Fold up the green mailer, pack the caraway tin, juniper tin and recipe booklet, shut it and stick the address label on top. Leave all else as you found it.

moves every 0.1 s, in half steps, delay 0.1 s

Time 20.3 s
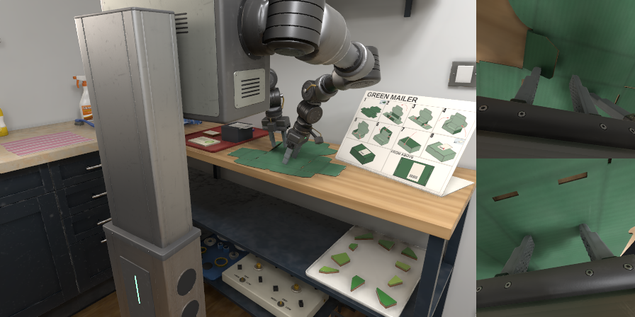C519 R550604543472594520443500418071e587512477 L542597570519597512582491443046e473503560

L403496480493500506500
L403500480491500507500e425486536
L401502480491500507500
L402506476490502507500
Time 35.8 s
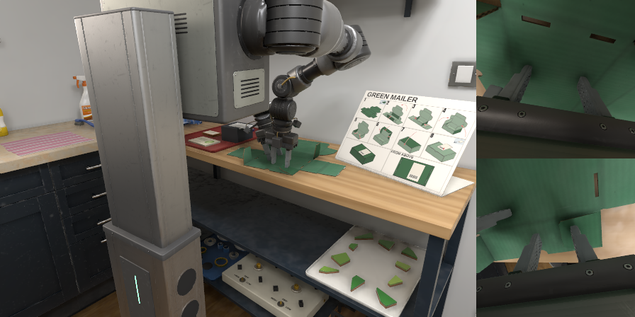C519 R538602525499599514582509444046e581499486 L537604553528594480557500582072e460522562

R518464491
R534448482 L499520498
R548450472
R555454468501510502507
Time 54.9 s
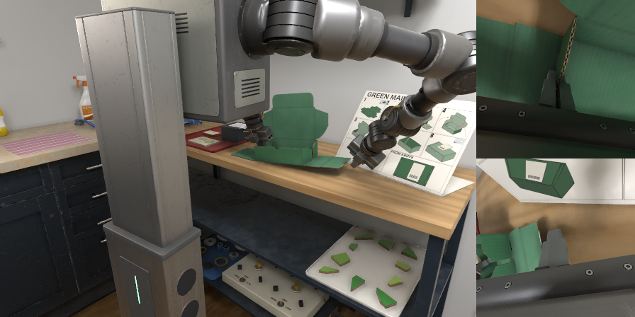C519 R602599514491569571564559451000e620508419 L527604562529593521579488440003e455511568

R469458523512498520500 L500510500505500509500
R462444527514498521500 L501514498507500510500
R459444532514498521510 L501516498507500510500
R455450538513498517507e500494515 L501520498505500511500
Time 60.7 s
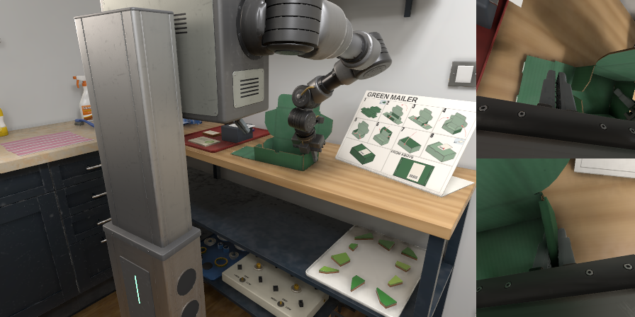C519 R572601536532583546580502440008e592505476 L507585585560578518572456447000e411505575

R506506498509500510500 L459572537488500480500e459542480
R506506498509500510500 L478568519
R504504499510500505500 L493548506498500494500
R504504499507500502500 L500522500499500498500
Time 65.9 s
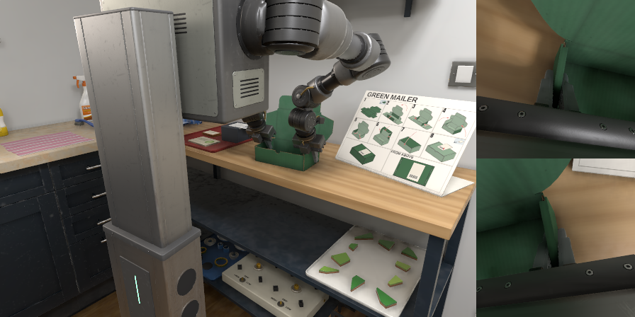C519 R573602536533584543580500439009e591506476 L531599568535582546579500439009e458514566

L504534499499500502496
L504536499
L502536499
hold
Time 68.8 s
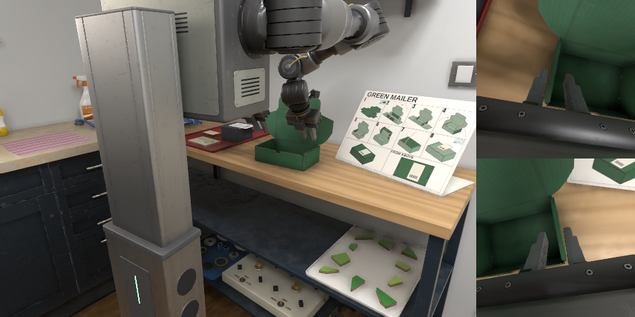C519 R565577526535582545580499439026e590485480 L524577558535582546580500440027e464493567

R500500500 L499500498
hold
R498498501 L491492496498498499500e499484502
R497496497 L476476494495494495500e495452505
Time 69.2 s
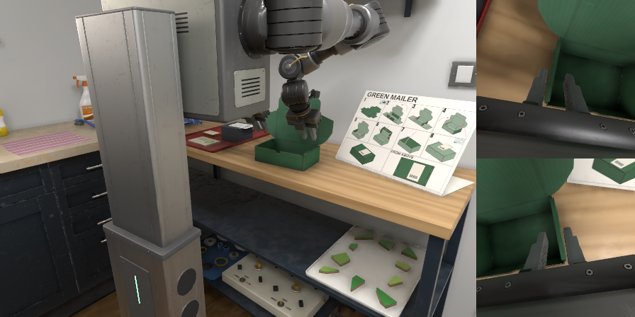C519 R566576526535582545580499439026e590485480 L524577558534582546580500440027e464493567

R496494495 L450466508490484486511e469424515
R494492493e493484504 L422466533483468476500e418436534
R493492491e491480507 L403472555475458470521e360468550
R493492491e495484504 L398478566470454467500e321496549
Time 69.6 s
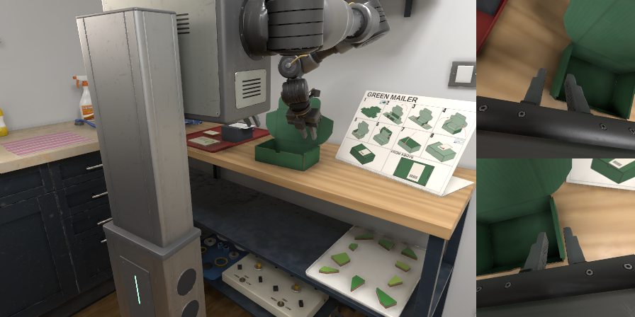C519 R565575525535582545580500439026e589484481 L513570561537582544587486453038e457482570

R496498493500500500500e500494500 L399482570470454467513
R502506493 L401482570470452467500
R509510493 L406480564468454468510
R511512495 L404480565468454468500
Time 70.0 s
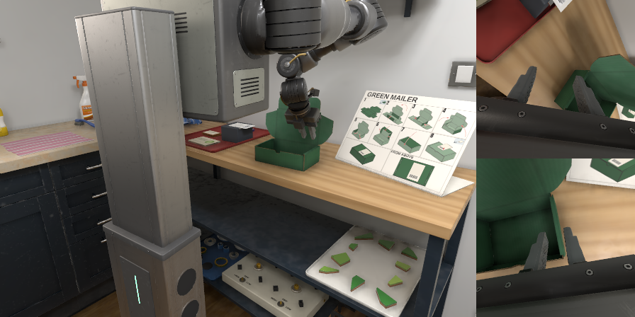C519 R565575524535582545580500440026e588482481 L493567575542581540590459488065e421483577

R508510498 L408480564470456469508
R504510499 L411484561471458473500
R504510499 L427488552475466478504
R504508501 L447490540481474483500
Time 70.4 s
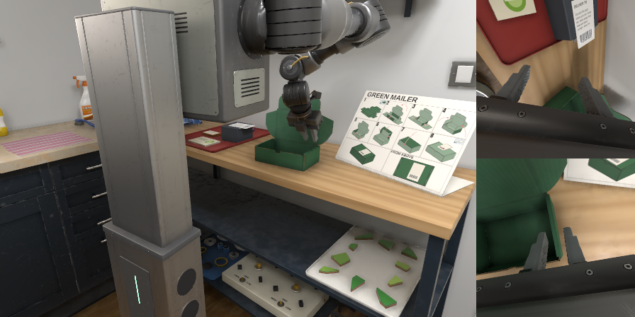C519 R566577523535582545580500439026e590483480 L475563587547580537579443524080e387486571

R504506501 L467492524488484489500
L486496510495492495500
hold
L500500500
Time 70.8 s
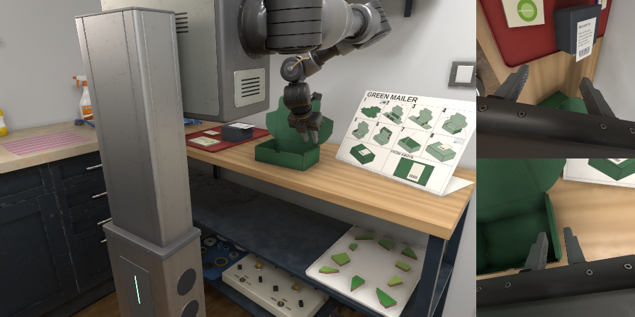C519 R566578523535582545580500439026e590484480 L470562591549580535572440536080e376487566

hold
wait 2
R501500498
L499498496
R501500498
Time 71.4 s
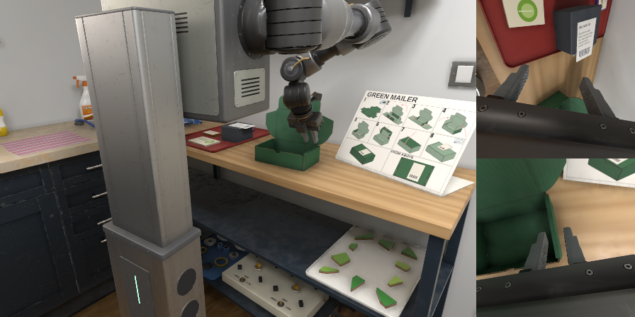C519 R567578523535582545580500439026e590484480 L469562591549580535572440536080e376487566

hold
hold
hold
B501500497
B505500486
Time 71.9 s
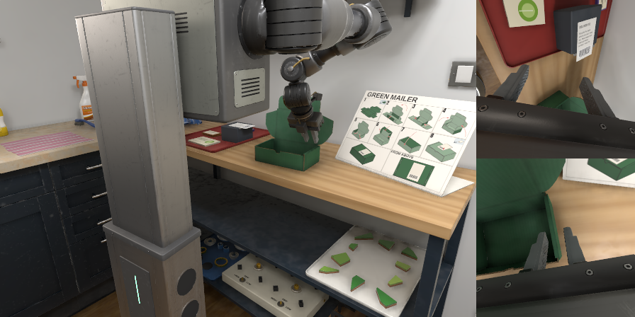C519 R567578523535582545580500439026e590484480 L469562591549580535572440536080e376487565

B512500468
R506502498 L506502500 B518499451
L511502503e507490502 B522499439
L511502501e505492505 B523499435
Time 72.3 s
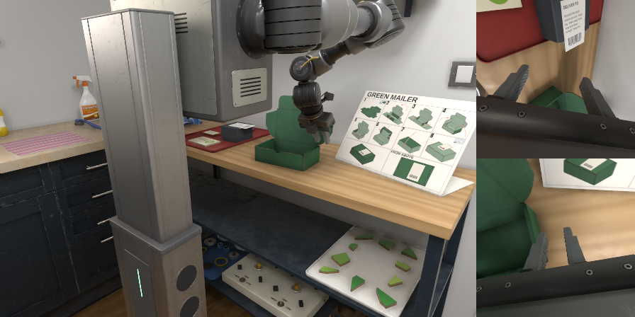C519 R576578518539582542574500433026e597484473 L484561593552580531574440530080e389487576

B523499436
L497498497 B520499444
B515499459
B508500478
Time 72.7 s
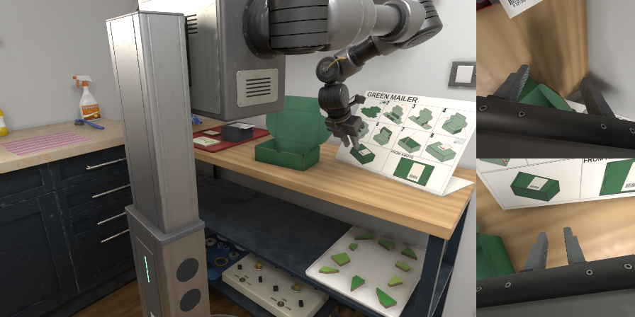C519 R598578502546582534560500420026e608484455 L524562594556580521579441515080e423486594

R496498501 L494498500
R492496502 L490498501
hold
hold
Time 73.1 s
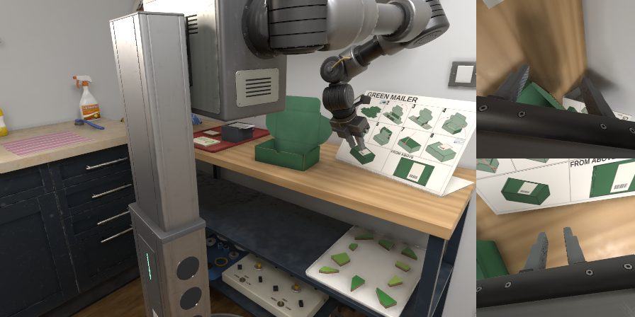C519 R600578500547582533558500419026e610484451 L527562594557580519579440513080e431486597

hold
hold
R502500499
hold
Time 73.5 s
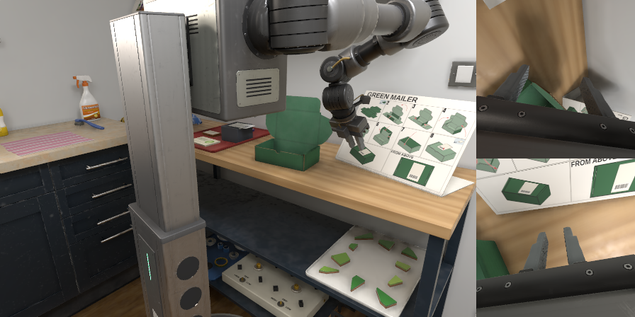C519 R600578500546582533558500419026e610484452 L527562594557580519579441513080e430486597

hold
hold
R501500498 L499500502
R507500490 L480506518498494507500
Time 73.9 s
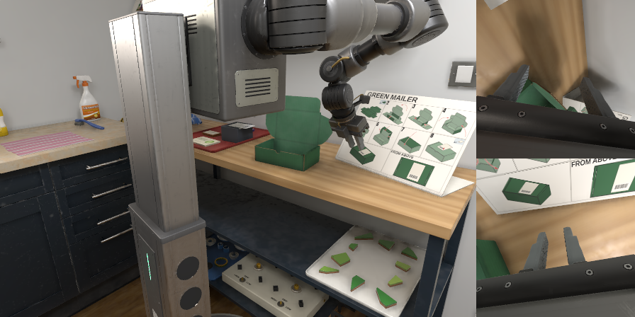C519 R600578500547582533558500419026e610484452 L527562594557580519579440513080e430486597

R515500479 L457512539494490514500
R526500466 L429518566490482522500
R532500458 L413522583489478526500
R535500455 L403526590490474530500
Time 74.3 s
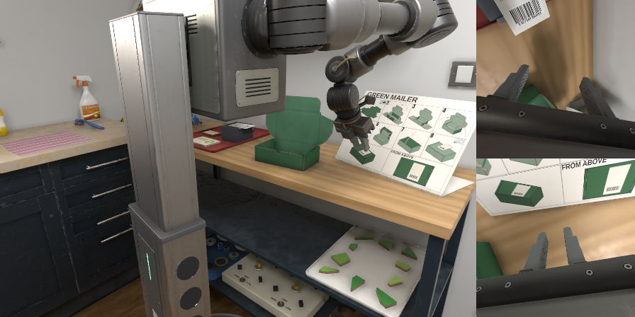C519 R604578496547582533558500419026e612484447 L517564603547586520583450523080e427485597

R535500455 L402526593490474532500e493492498
R537502454 L402526593490472532500e502486499
R536502452 L402524593492472531500
R536500452 L402524593496472530500
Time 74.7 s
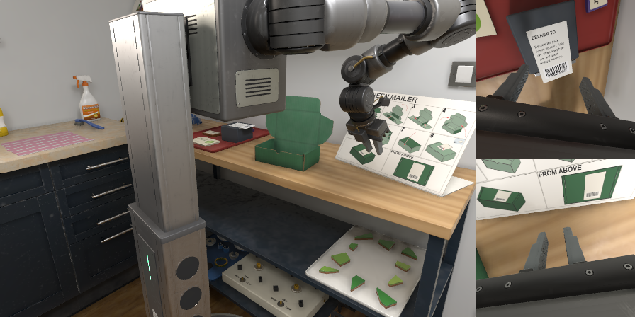C519 R610578488547582533558500419026e618484435 L500569619527594520586467539080e424484596

R535498455 L400522593499472532500
R534500453e519496428 L398524594499472532500
R534502453 L401526591501472531500
R537500454 L405536590502472530500
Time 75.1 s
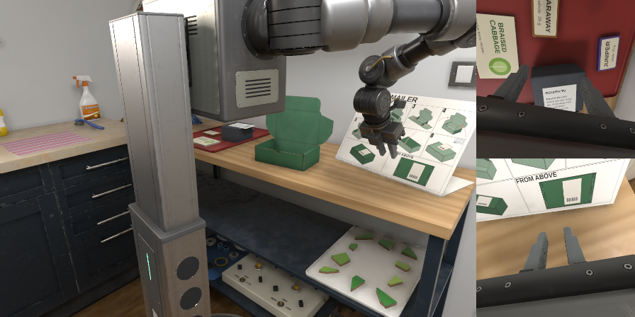C519 R618578477547582533558500419026e622485420 L478574640501598519581488558080e428484597

R537500454 L415548580504474528500
R534500457 L441570554504482520500
R530500460 L469586530503492512500
R523500471 L491582511e542542502
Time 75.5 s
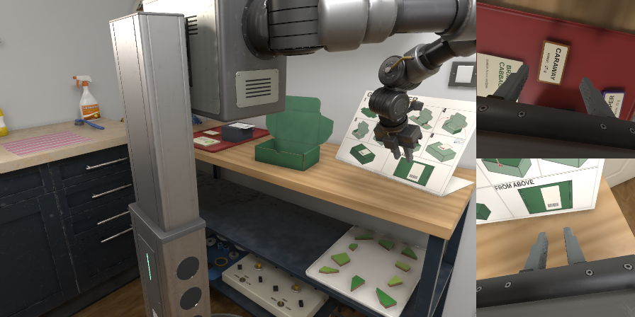C519 R625578468547582533558500419026e624485404 L463585653482597519572500569080e440489599

R517500479 L497564505e532532501
R507500490 L500534500e513518501
hold
hold
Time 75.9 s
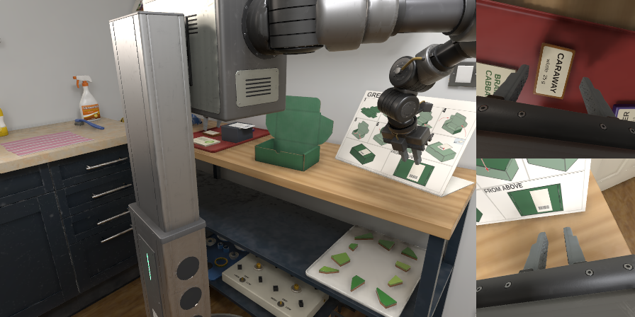C519 R628578465546582533558500419026e624486396 L463596654481596519572500569080e446496599

R499500498
hold
hold
hold
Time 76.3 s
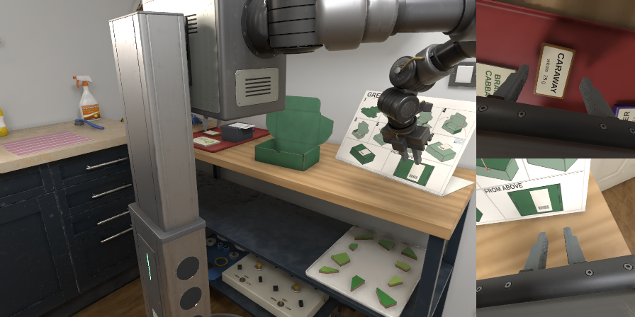C519 R627578465547582533558500419026e624486396 L463596654481596520572500569080e445496599

L498510501
L496520501500498500500
L496530499
L496532499
L498530499
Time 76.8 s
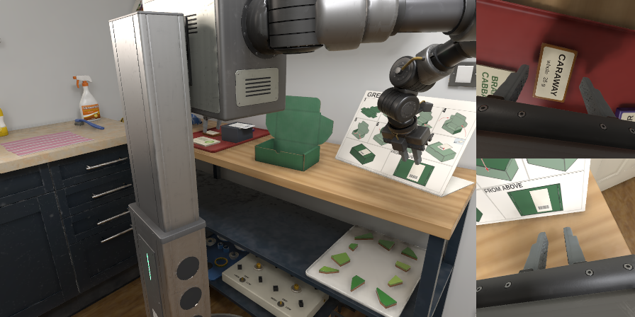C519 R627578465547582533558500419026e624486396 L462599654481596520572500570080e447498598

R500500500 L500522500
L500510500
hold
L500500500
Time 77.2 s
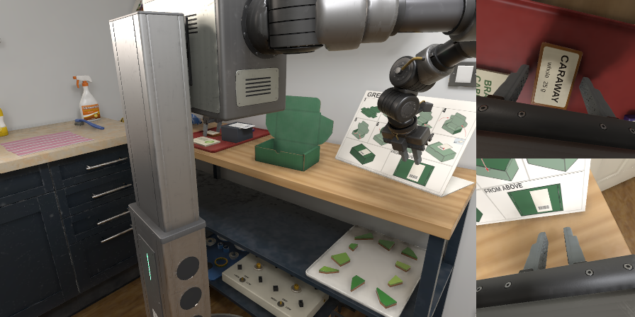C519 R627578465547582533558500419026e624486396 L462604654481596519572500570080e448502598

L500500500501500502464
hold
L500500500500500500500
hold
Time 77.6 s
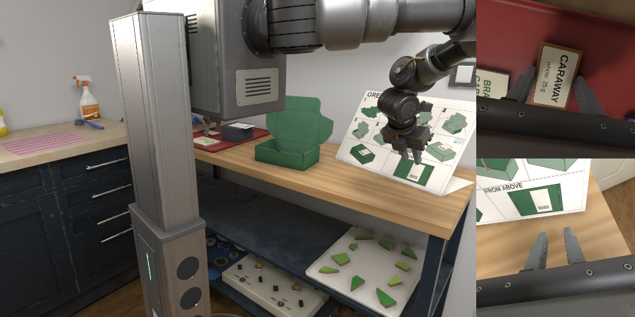C519 R627578465547582533558500419026e624486396 L462604654480596520572500570057e449502598

hold
hold
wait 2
L500472500
L500438500
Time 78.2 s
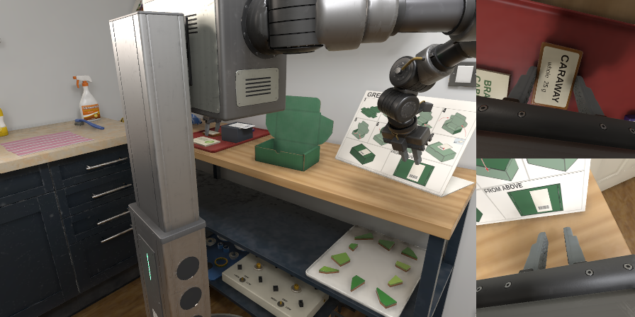C519 R627578465547582533558500419026e624486396 L462604654480596520572500570057e449502598

L502400501
L508384506
L535396527498502501500
L566422550496508501500
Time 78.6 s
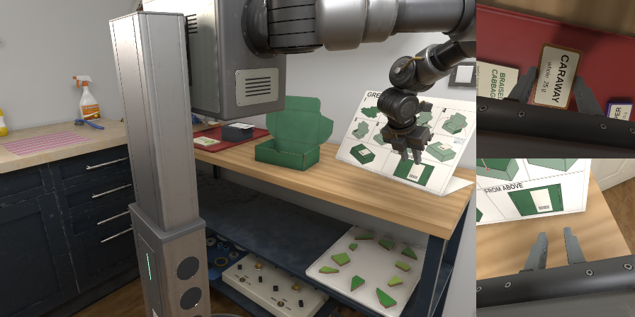C519 R627578465547582533558500419026e624486396 L462588655481596520572500570057e443492599

L598438543492526502500
L611438518488542503500
L606446478485558504500
L592464449482564503500e534458496
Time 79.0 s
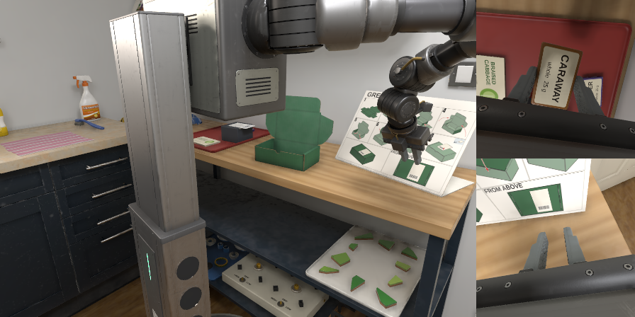C519 R628579465547582533558500419026e624486396 L479573662483597518582504558057e462487598

L587498442484568501500
L590528445483566499500
L587540440483566499500
L572534423485566498500
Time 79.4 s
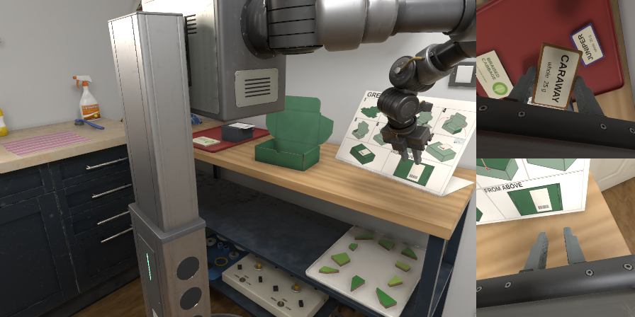C519 R627578464547582533558500419026e624486396 L497571652489599513598509516057e470483597

L537508398486562496500e441484511
L504484376488558495500e404476515
L484468365490556495500e397470511
L482468366490552495500
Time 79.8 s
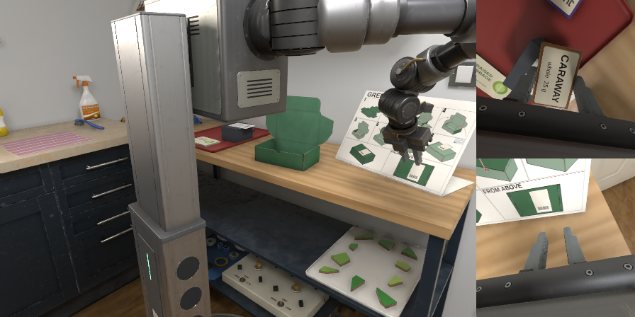C519 R628579465546582533558500419026e624486396 L507575633494600507596507472057e462481598

L486474365490552495500
L491476365490552495500
L489484366492554494500
L484494365492554494500
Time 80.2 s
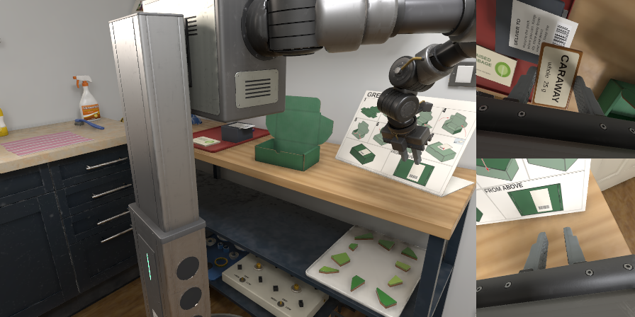C519 R628578465547582533558500419026e624486396 L504569606500600503579502439057e448477599

L484516365494554493500
L490536372494552493500e509518504
L510538376495558491500e531518506
L531526383495564489500e551516504
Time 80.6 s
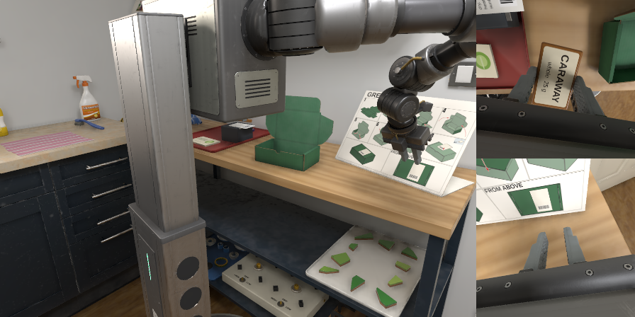C519 R627578465547582533558500419026e624486396 L501571580505600499551496414057e445478599

L546512393496568487500e565512500
L554502399498568486500e574508498
L560494406499570484500e583508491
L562494410499568484500e580508490
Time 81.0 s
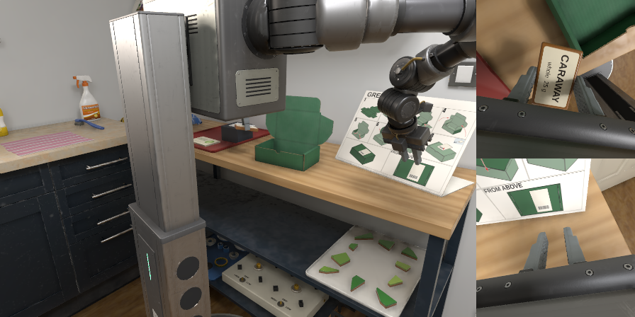C519 R628579465547582533558500419026e624486396 L509575559511599493507492401057e458481599

L571494421501568483500e583506485
L583494435501566481500e578504482
L604504464503560482500
L618514489504550484500
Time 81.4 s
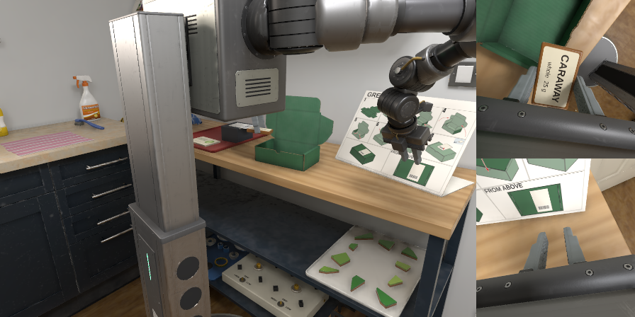C519 R627578465547582533558500419026e624486396 L523574542518597487460495408057e475482596

L610536512501530489500
L586552525500512494500
L554558528
L527550521
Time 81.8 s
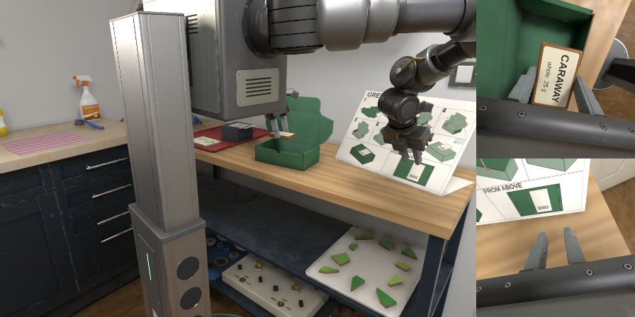C519 R628579465547582533558500419026e624486396 L544580543521596483439499421057e487488592

L508532512
L501514504
hold
hold
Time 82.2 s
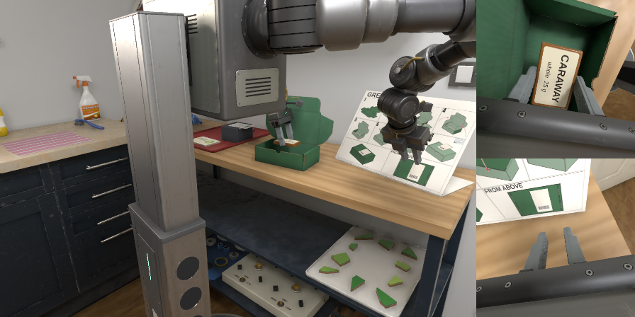C519 R627578465547582533558500419026e624486396 L548587545522596483439500421057e488493591

hold
L500512500
L498528501
L496550499
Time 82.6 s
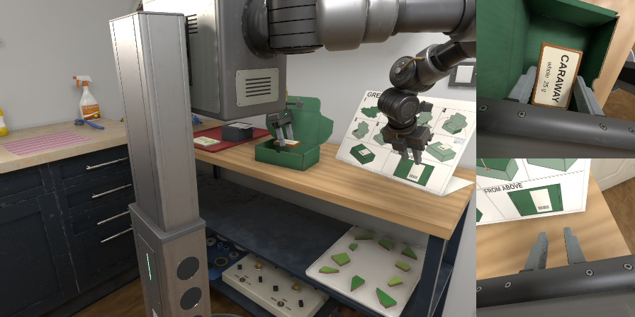C519 R627578465547582533558500419026e624486396 L548588545522596483439500420057e488493591

L496560499e508536491
L497566497
L498562499500500500513
L498542499
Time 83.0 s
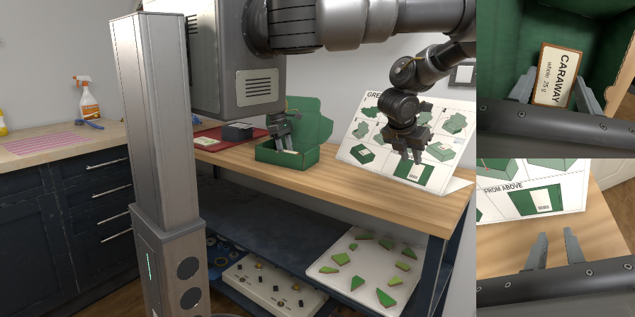C519 R628578465547582533558500419026e624486396 L547600545522596483439500420057e490500589

L498516501
hold
hold
hold
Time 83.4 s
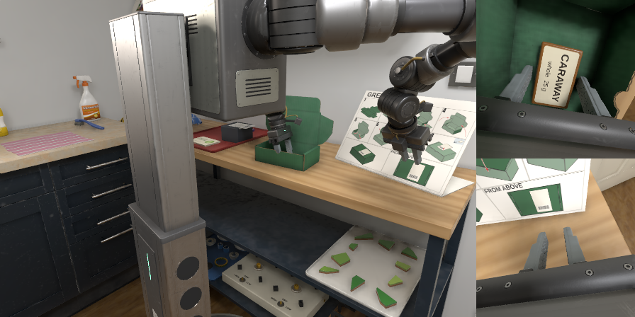C519 R627578465547582533558500419026e624486396 L547604545522596483439500420070e490504588

hold
L500472500
L500442500
L500406500
L493388496
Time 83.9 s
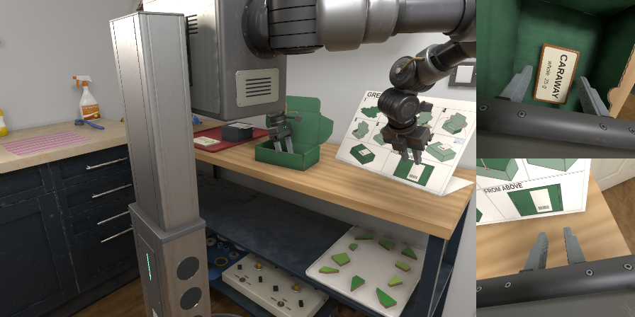C519 R628579465547582533558500419026e624486396 L547599545522596483440500420070e489501589

L473386487
L446404484499496502500
L417436509497484505500e430450526
L400468543494472508503e401470530
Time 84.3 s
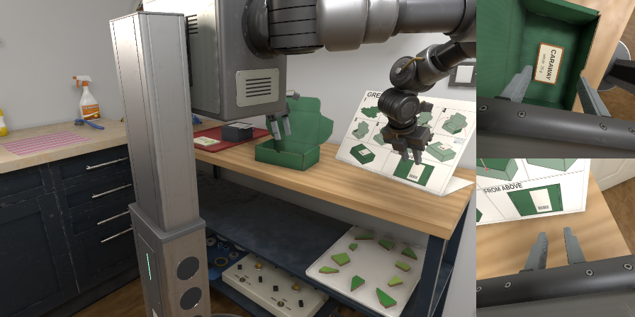C519 R628579465547582533558500419026e624486396 L544580543522596483440500420070e484487593

L394488572491462511500e374484532
L397496583491460511505
L404498588491460511500
L407500589493458512504
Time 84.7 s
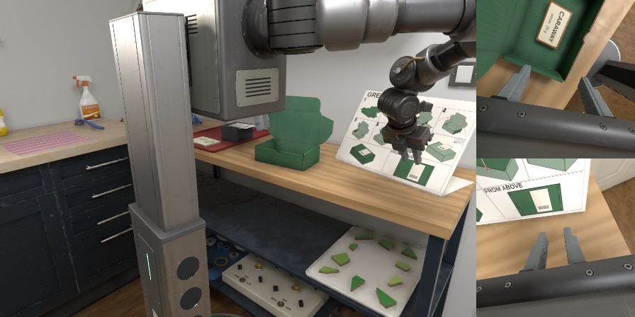C519 R627578465547582533558500419026e624486396 L522573555521596483460493409075e462483598

L422498597497456511500
L434498610503454510505
L451500620509454508500e434490494
L464500629512452507505
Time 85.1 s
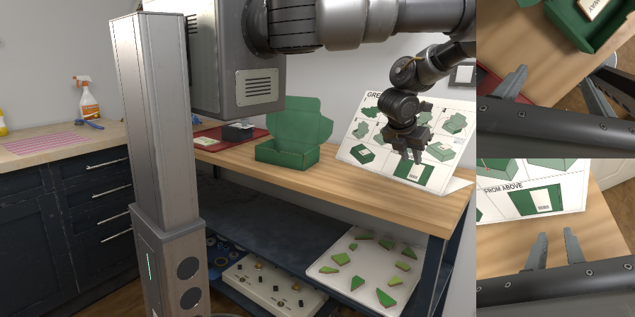C519 R627578465547582533558500419026e624486396 L506573574518597486490488401084e439483599

L473500632514452504500
L475502632515452502504
L483502632516454499500
L492504633515454496505
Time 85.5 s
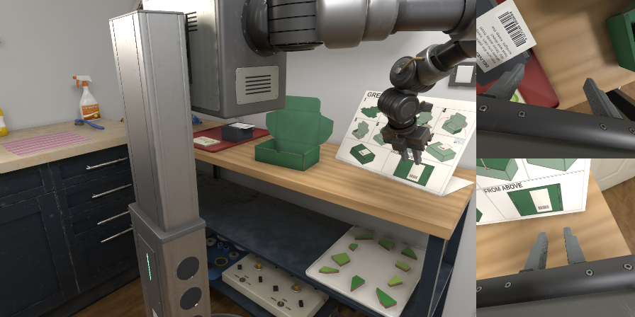C519 R628579465547582533558500419026e624486396 L500573600518598500522496403093e431482597

L507506635516458491500
L518508634518460489504
L526510634517462487500e535510505
L529510631516462483504e540512507
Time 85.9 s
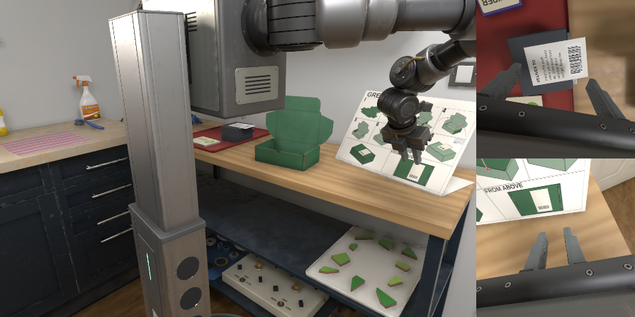C519 R627578465547582533558500419026e624486396 L499574623520597513547502412102e432484598

L530508633517464481500e543514506
L529510631517464481503e552522506
L526522628515466481500
L528538619513468482500
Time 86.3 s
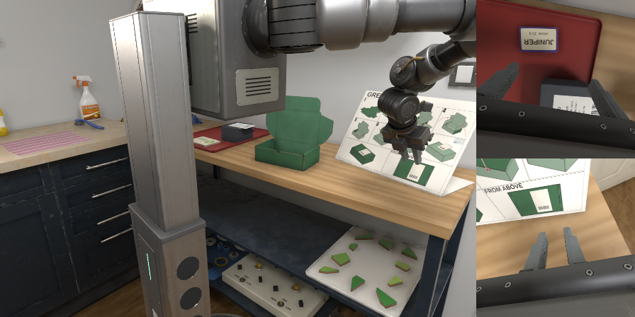C519 R627578465547582533558500419026e624486396 L504576652525592530571504429109e441487599

L522562585510478485500
L516582548507488490500
L507580517
L505562503
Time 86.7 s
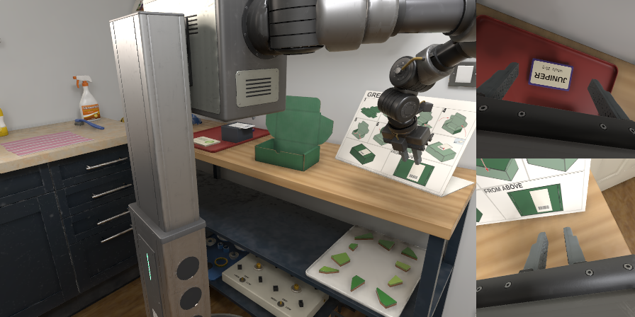C519 R628579465546582533558500419026e624486396 L508587670528587539581500442109e453498598

L504534499
hold
hold
L501500498
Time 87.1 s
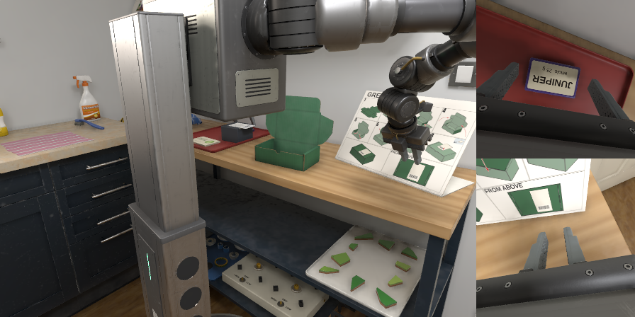C519 R627578465547582533558500419026e624486396 L508596670529587540582500442109e457505597

hold
hold
L498508501
L496518499500498500500
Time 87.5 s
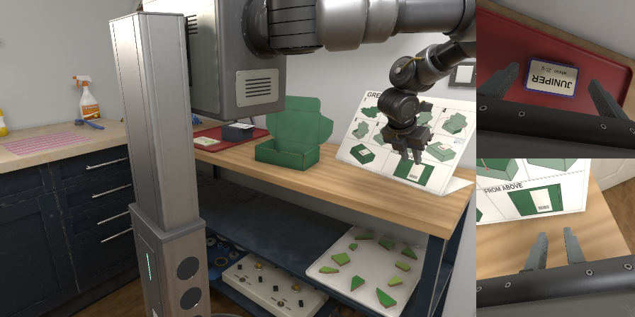C519 R627578465547582533558500419026e624486396 L508596670529587541582500442109e456505597

L496530499
L498534499
L500530500
L500520500
